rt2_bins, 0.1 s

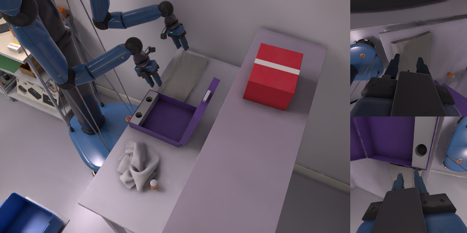R 409 36 104, 40 1 -92, -89 -22 -39, 30. L 410 332 83, 41 0 -91, 87 -29 39, 48. Base. Camera 883 -717 1195, -24 48 -84, 90 44 -1

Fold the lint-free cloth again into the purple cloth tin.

0 133 110 135 119 131 149 172 133 119 127 138 130 104 125 128 128 128
